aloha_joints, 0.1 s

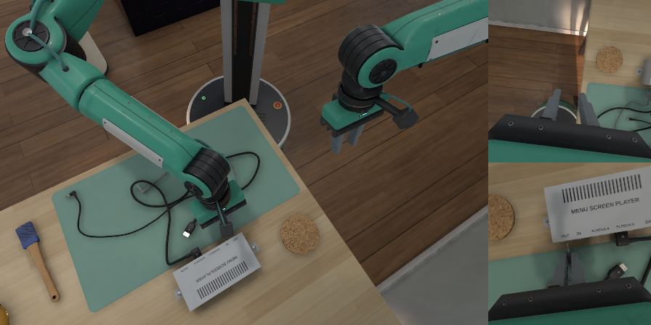R joints 78 15 -95 76 -110 62 -150, 698 23 34, 28 20 -94, 59 -81 0, 7. L joints 112 50 -115 122 -98 82 -78, 529 260 192, 21 18 -96, 53 -85 -4, 32. Torso joints 677. Camera 808 50 706, -38 0 -93, -9 100 4
[1.952, 0.880, -2.001, 2.123, -1.704, 1.426, -1.360, 0.29, 1.361, 0.258, -1.655, 1.333, -1.918, 1.086, -2.611, 0.07, 0.677]

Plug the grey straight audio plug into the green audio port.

[1.952, 0.880, -2.001, 2.123, -1.704, 1.426, -1.360, 0.29, 1.362, 0.244, -1.653, 1.306, -1.903, 1.092, -2.629, 0.00, 0.677]
